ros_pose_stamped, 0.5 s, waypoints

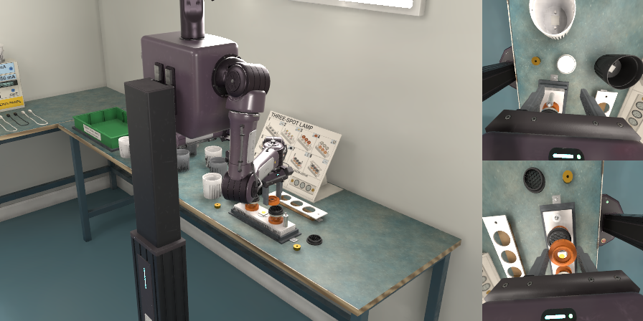R 336 -64 129, 0 0 -100, -100 0 0, 53. L 369 160 127, 0 0 -100, 100 1 0, 71. Base. Camera -851 -1293 1018, 59 70 -40, 76 -64 0
right_pose: {position: {x: 0.3355, y: -0.0640, z: 0.1285}, orientation: {x: 0.709, y: -0.705, z: 0.001, w: 0.001}}
right_gripper: {position: 0.0531}
left_pose: {position: {x: 0.3689, y: 0.1600, z: 0.1268}, orientation: {x: 0.702, y: 0.712, z: -0.002, w: 0.001}}
left_gripper: {position: 0.0707}
base: {forward: 0.0000, left: 0.0000, turn_left: 0.000}

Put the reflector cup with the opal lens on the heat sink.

right_pose: {position: {x: 0.3415, y: -0.0114, z: 0.1057}, orientation: {x: 0.709, y: -0.705, z: -0.003, w: -0.004}}
right_gripper: {position: 0.0442}
left_pose: {position: {x: 0.3767, y: 0.1999, z: 0.0775}, orientation: {x: 0.701, y: 0.713, z: -0.002, w: -0.001}}
base: {forward: 0.0001, left: 0.0003, turn_left: 0.000}
